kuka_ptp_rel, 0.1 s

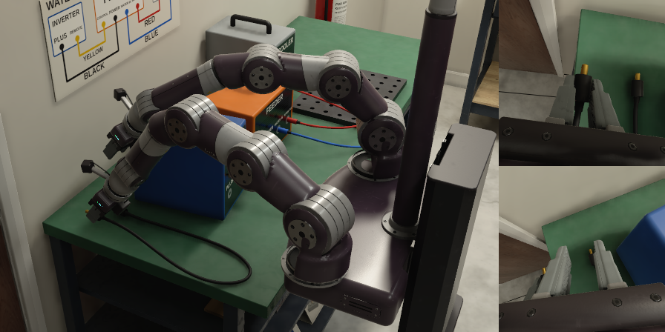R joints -21 42 33 46 139 -31 64, 686 -26 1101, 63 -12 -77, -20 -98 -1, 32. L joints -11 64 4 75 89 -4 97, 679 82 975, 60 -5 -80, -7 -100 1, 21. Torso joints 831. Base. Camera -246 1126 2019, 36 -75 -55, -90 -44 2

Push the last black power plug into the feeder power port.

R: PTP_REL {A1 -0.03, A2 -0.16, A3 3.22, A4 -0.40, A5 -3.59, A6 2.49, A7 3.15}
L: PTP_REL {A1 0.83, A2 -3.34, A3 -0.24, A4 3.38, A5 0.18, A6 0.37, A7 -0.44}
L: GRIP(0.0)
